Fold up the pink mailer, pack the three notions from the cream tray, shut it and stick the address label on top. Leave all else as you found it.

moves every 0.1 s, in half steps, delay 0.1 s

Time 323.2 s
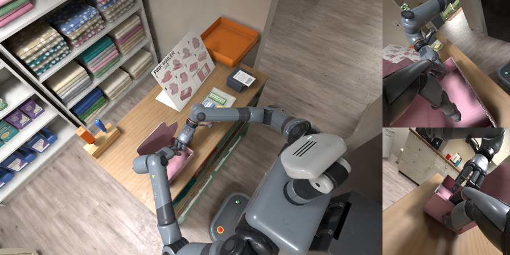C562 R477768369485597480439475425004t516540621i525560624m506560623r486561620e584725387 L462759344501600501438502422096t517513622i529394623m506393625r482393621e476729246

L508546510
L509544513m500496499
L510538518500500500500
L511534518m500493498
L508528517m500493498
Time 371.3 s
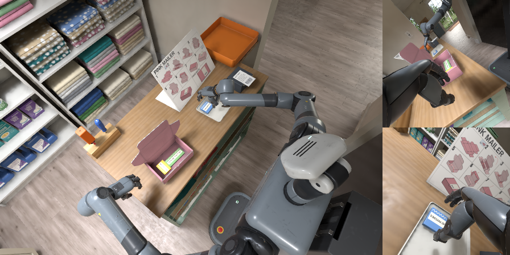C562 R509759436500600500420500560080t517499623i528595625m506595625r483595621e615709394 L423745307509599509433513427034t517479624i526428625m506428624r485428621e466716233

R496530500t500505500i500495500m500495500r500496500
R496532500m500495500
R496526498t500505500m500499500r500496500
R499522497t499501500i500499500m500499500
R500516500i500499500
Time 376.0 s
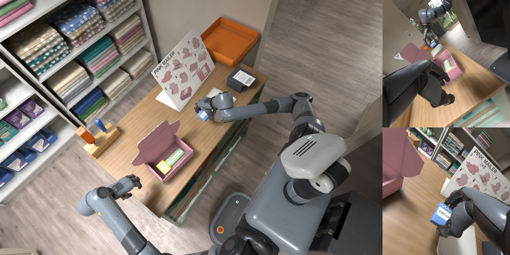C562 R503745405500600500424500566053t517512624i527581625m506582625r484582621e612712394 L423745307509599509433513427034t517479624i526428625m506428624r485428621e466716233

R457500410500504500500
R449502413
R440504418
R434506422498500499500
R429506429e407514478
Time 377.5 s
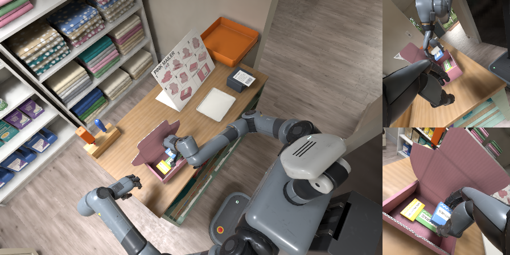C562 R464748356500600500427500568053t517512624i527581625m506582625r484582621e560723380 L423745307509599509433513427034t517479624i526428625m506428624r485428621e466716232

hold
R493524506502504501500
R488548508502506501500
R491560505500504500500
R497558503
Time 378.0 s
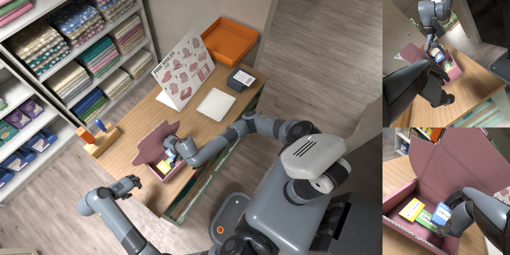C562 R462753357500600500428500570053t517512624i527581625m506582625r484582621e560724379 L423745307509599509433513427034t517479624i526428625m506428624r485428621e466716233

R502556501
R502550501
R503540499e505504498
R500526500
hold
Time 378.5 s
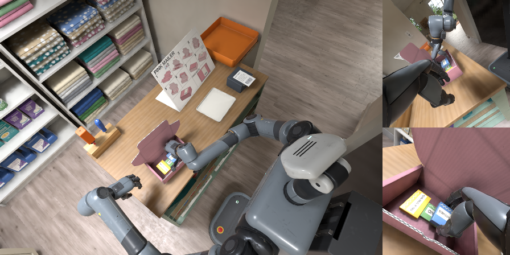C562 R462767358500600500429500570053t517512624i527581625m506582625r484582621e563727377 L423745307509599509433513427034t517479624i526428625m506428624r485428621e466716233

R500502500
hold
hold
R500498500t500507500i500496500m500498500r500499500
R500490500t500501500i500499500m500499500r500499500 L505500504
R500460500t500499500i500501500m500501500r500501500 L526502520497502503500
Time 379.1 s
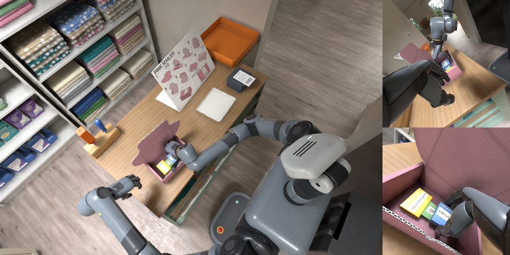C562 R462768358500600500429500570054t516511624i527581625m506582625r484582621e563727377 L423745307509599509433513427034t517479624i526428625m506428624r485428621e466716233

R500430500t500499500i500502500m500502500r500502500 L548502539492502507500
R500410500502500501500t500499500i500503500m500503500r500503500 L564502553490504508500
R501398498503500503500t500498500i500503500m500503500r500504500e476474513 L572502559490504508500
R497396497506500507500t500494500i501506500m500506500r499506500e474472514 L566502554491504509500
R496398494509500509500e472472509 L552504541494502508500
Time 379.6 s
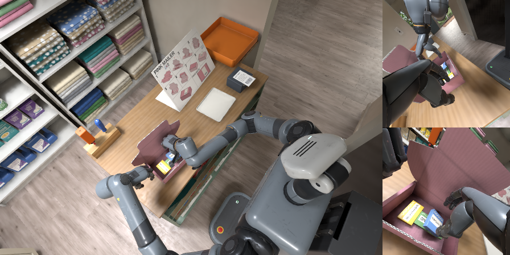C562 R462744357497600502429496570062t516508624i527586625m506586625r484587621e558722380 L439746319501600500430501428034t517479624i526428625m506428624r485428621e468720235

R495396491512500512500e469470506 L530502522
R493396490516500514500
R490398493515500516500
R485400500515500516500
R470414517514500513500
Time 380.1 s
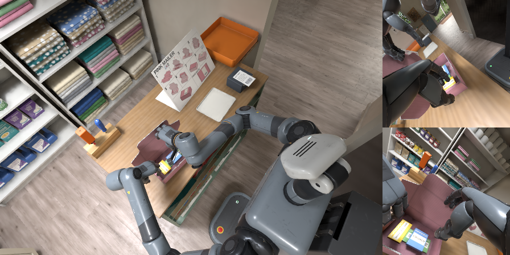C562 R459716356484597516431478568069t516504624i527589625m506590625r484590621e550713381 L442746322499600499430499428034t517479624i526428625m506428624r485428621e469720236

R456426535514500513500e473454512
R452446544510500511500e483458514
R457462542507500510500
R475480526504500506500
R491494509 L502500501
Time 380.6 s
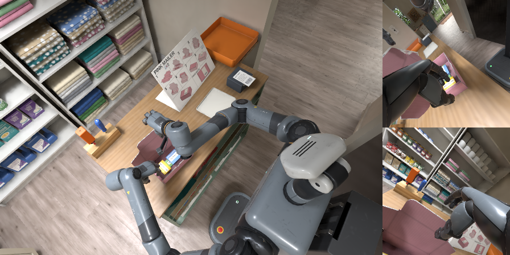C562 R448703366476594523433467566069t516504624i527589625m506590625r484590621e545705383 L442747322499600499430499428034t517479624i526428625m506428624r485428621e469720236

hold
hold
hold
hold
L501498498
L501496498
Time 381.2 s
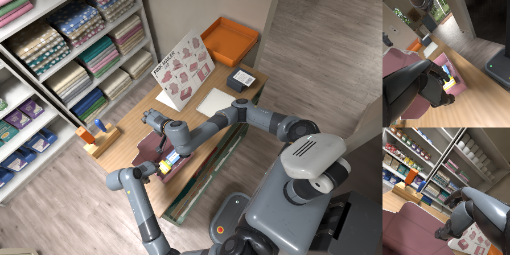C562 R448703366476594524433466566069t516504624i527589625m506590625r484590621e545705384 L442747322499600499430499429034t517479624i526428625m506428624r485428621e469720236

L503498499498500499500
hold
L500500500
hold
R501504498t501504500i500495500m500494500r501494500 L500510500
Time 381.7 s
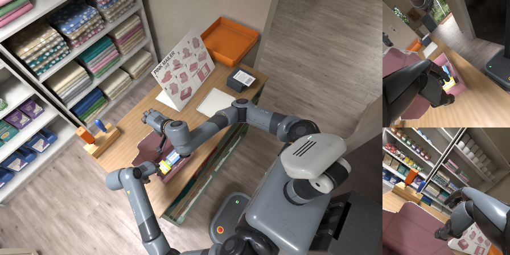C562 R448703366476594524433466566069t516504624i527589625m506590625r484590621e545705384 L442746322500600499430499429034t517479624i526428625m506428624r485428621e469720236

R503510499t501510500i499489500m500489500r501489500 L499530497
R502516501t500511500i499489500m500488500r501488500 L499540497
R500518500t500510500i499489500m500488500r501488500 L498538499
R500520500t500510500i500495500m500495500r500495500 L498532499
R500520500i500495500m500495500r500495500 L498524499
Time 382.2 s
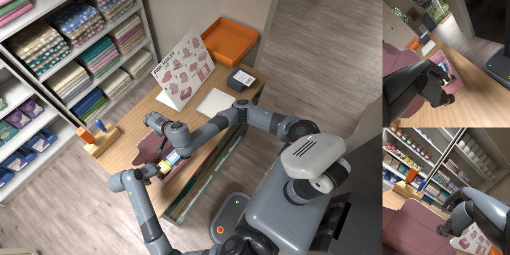C562 R448706366475594524433466566045t517515624i526576625m506576625r485576621e546706384 L442754322500600498430499429034t517479624i526428625m506428624r485428621e470722236

R502520501t500501500m500498500 L500516500
R500518500t501510498i499490499m500494499 L500514500
R499518502t500501500i500498500m500499500 L501516498
R497520501t500511498i500495499m500497499 L499516497i500499500
R497518501t499497500i500503500m500501500
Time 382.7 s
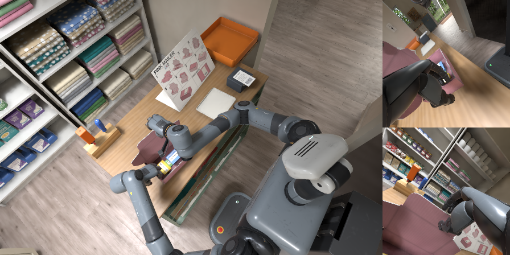C562 R449711366475594524433466566030t517524623i526569625m506571624r485573621e548708383 L442756322500600500430500428033t517479624i526430624m506428624r485428621e471723236

hold
Rt500495501 Li500498501
hold
Li500497501
hold
R496502500
R495502502
R495502502 Li500497501
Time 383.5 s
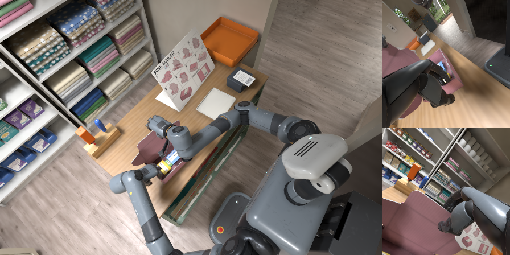C562 R449713366475594524433466566033t517522624i526571624m506571624r485573621e549709383 L442756322501600500430500428033t517479624i526429624m506428624r485428621e471723236

hold
Li500496501
hold
Rt500504500i500498500m500498500r500497500
Rt500506500i500496500m500496500r500495500
hold
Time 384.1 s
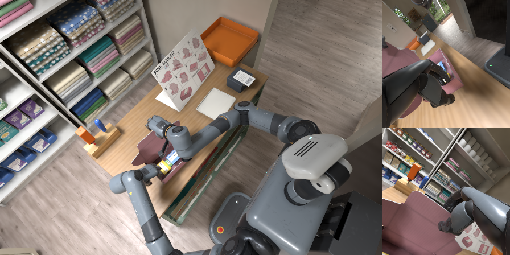C562 R448713366475594524433466566031t517523624i526570624m506571624r485571621e548709383 L442756322501600500430500428034t517479624i526428624m506428624r485428621e471723236

Rt500505500i500496500m500496500r500495500
Rt500504500i500496500m500496500r500495500 Li500496502
Rt500504500i500496500m500496500r500495500
Rt500504500i500496500m500496500r500495500
Rt500504500i500496500m500496500r500495500
